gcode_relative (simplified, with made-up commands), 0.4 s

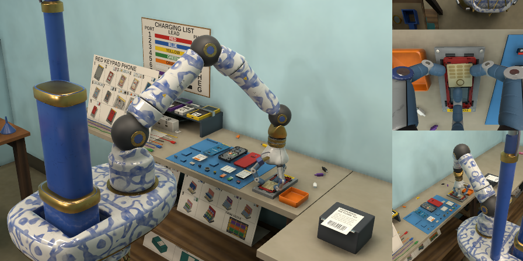R 466 -253 16, -8 0 -100, 50 87 -4, 46, tips 0 -31 133, 27 16 133, -27 16 132. Base. Camera -786 -1014 838, 69 61 -39, 66 -75 0

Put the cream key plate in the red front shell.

G91 G1 X-2.1 Y0.1 Z0.0 A0.0 B0.0 C0.0 S46.6
